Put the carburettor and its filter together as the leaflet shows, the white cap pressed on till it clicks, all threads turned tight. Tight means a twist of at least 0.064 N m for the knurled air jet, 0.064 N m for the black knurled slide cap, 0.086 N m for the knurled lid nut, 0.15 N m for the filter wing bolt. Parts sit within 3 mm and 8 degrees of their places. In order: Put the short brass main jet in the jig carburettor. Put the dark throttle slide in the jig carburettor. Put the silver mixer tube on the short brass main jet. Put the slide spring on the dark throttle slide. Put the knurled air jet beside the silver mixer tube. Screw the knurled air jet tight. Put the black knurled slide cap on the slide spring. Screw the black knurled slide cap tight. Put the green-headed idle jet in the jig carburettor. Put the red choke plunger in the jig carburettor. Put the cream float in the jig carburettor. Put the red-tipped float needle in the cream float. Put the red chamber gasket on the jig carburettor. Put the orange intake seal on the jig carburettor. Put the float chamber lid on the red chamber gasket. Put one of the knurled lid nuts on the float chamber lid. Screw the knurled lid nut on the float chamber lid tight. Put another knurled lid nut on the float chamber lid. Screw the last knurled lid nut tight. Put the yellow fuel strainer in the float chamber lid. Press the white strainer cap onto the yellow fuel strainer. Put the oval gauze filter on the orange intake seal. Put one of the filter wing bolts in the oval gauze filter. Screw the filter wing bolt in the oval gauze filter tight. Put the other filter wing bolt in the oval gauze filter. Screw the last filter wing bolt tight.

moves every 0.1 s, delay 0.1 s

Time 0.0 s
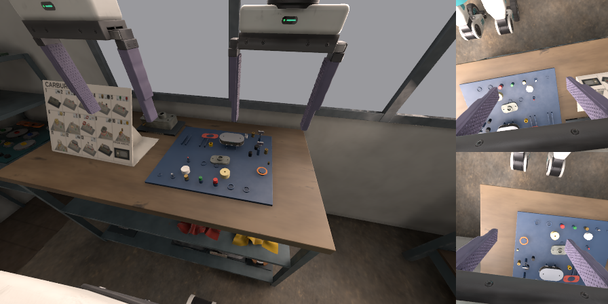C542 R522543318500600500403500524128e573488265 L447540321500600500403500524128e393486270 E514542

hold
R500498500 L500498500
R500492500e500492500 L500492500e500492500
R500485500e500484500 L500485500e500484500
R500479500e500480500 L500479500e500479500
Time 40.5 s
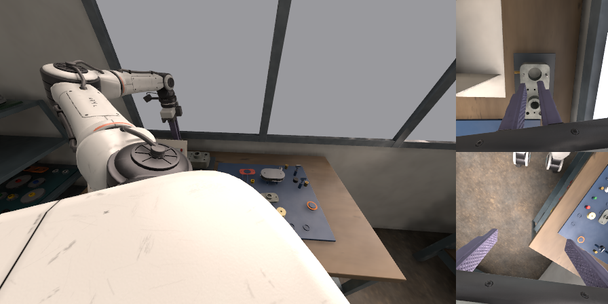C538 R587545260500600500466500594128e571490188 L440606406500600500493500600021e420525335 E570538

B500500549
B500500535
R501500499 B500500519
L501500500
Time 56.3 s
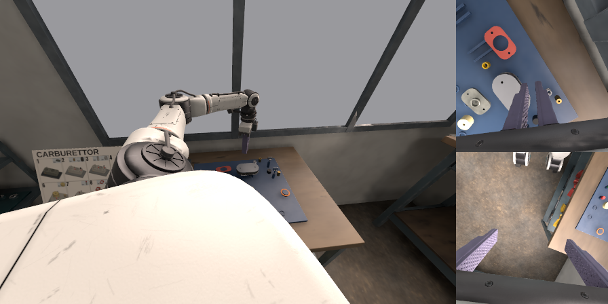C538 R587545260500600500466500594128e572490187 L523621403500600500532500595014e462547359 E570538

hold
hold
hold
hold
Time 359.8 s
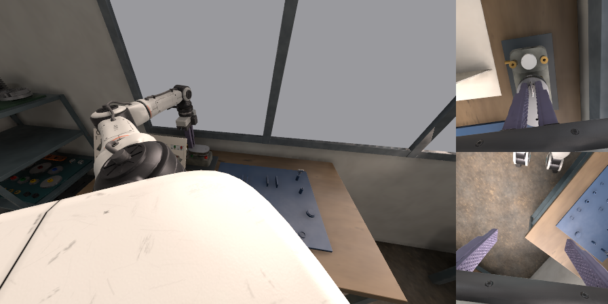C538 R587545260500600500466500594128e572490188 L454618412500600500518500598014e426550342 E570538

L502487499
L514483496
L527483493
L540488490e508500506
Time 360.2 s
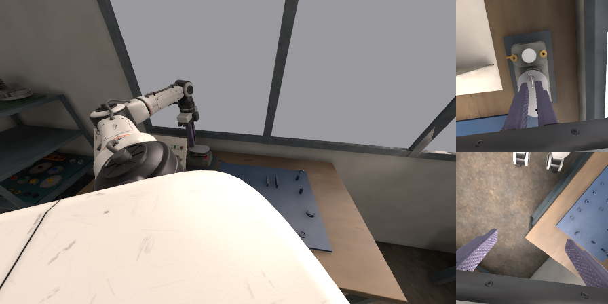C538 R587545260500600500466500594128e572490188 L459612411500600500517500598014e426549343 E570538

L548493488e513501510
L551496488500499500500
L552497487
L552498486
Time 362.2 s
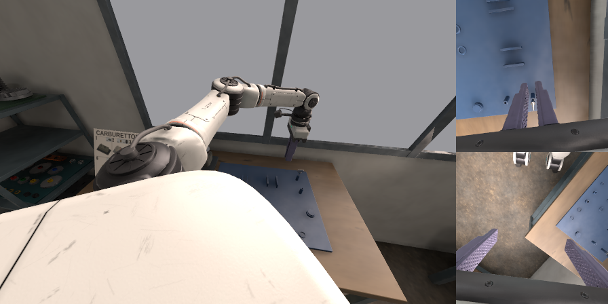C538 R587545260500600500466500594128e572490188 L572615381500600500515501599014e500537356 E570538

L540513491
L525514494
L510512498
L502507501
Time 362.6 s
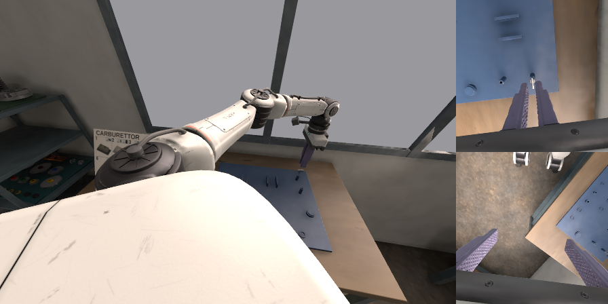C538 R587545260500600500466500594128e572490188 L586621377500600500515500599014e518542347 E570538

hold
hold
L500499501500499500500
hold
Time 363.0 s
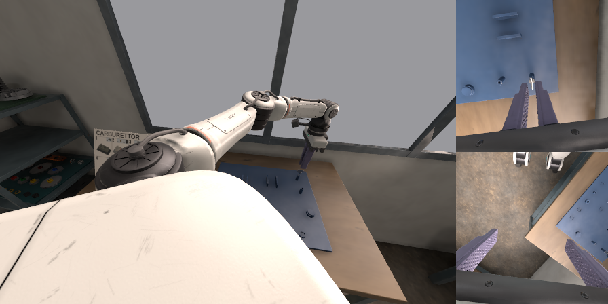C538 R587545260500600500466500594128e572490188 L587622378500600500515500599014e519543347 E570538

hold
L500507499500502500500
L500513499500504500500
L500516500
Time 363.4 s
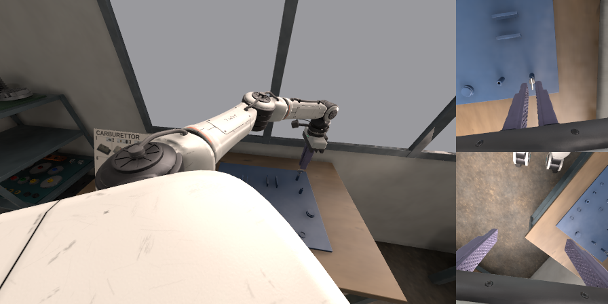C538 R587545260500600500466500594128e572490188 L587624377500600500516500599014e519543347 E570538

L500517500500501500500
L500514500
L500509500
L500504500
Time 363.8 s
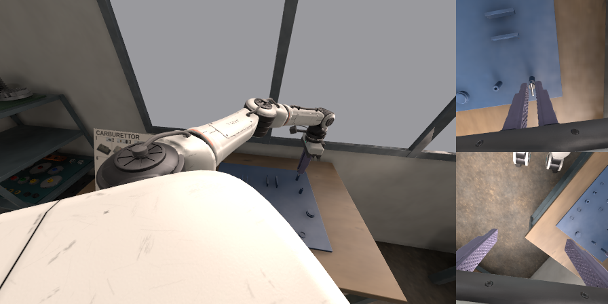C538 R587545260500600500466500594128e572490188 L587630377500600500518500598014e520547346 E570538

hold
hold
L500500500500500500486
hold
hold
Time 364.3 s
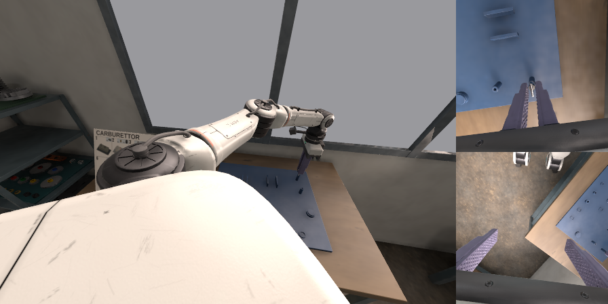C538 R587545260500600500466500594128e572490188 L587631377500600500518500598014e521548346 E570538

hold
hold
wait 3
L501494499e500492500
L501487499e497490502
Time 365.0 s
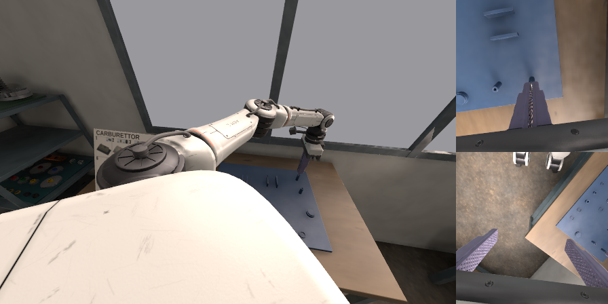C538 R587545260500600500466500594128e572490188 L587631377500600500518500598003e521548346 E570538

L500479500e496488503
L498474501
L491471503500498500500
L480473505500496500500
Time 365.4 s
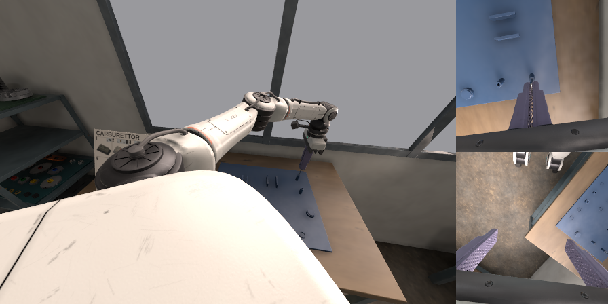C538 R587546260500600500466500594128e572490188 L587623377500600500518500598003e519542347 E570538

L467475509500494500500
L457479511499492500500
L453483512499492500500
L452486512499492501500
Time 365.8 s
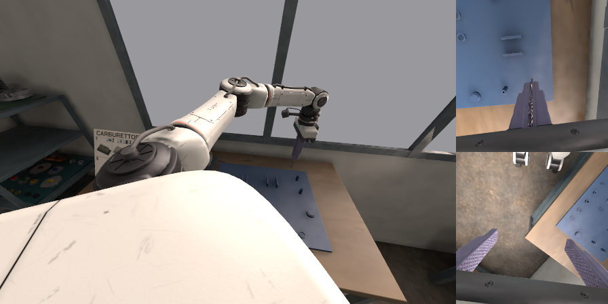C538 R587546260500600500466500594128e572490188 L573612381501600501509499600003e502536355 E570538

L451488513500492501500e456495509
L451490513500493501500
L451491513499493500500
L450491513499492500500
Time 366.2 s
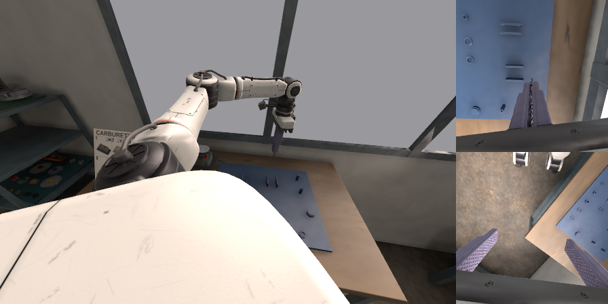C538 R587545260500600500466500594128e572490188 L552606387500600501497499600003e481534360 E570538

L450492513500492501500
L451493513500492501500
L451494513500492501500
L450495513500493501500
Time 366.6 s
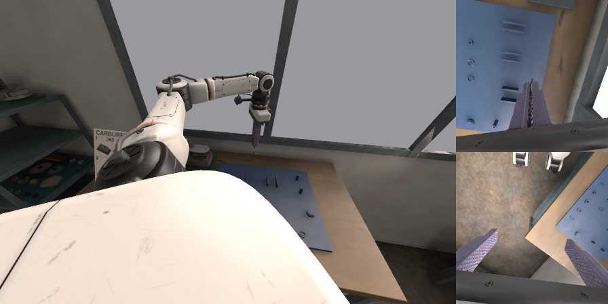C538 R587545260500600500466500594128e572490188 L529602393501600500485500599003e462538359 E570538

L450495513500493501500
L450496514499492500500
L451497514500492500500
L450498513500493501500e476513488
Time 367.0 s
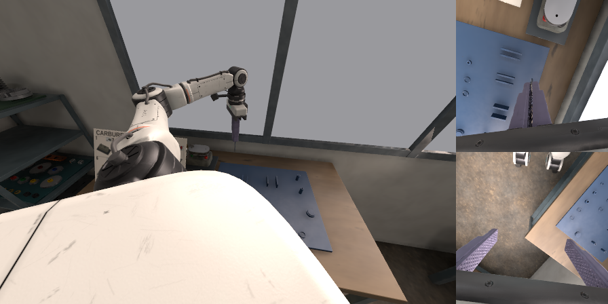C538 R587545260500600500466500594128e572490188 L507600399501600500473500596003e447543355 E570538

L450499513500493501500e479515488
L451501513500492501500
L455504512500493501500
L461506510500494501500
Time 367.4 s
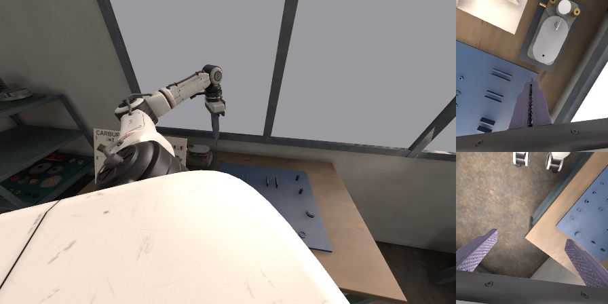C538 R587545260500600500466500594128e572490188 L485599405501600500462500592003e437548350 E570538

L476509507
L490510503500498500500
L498506501
L500502500
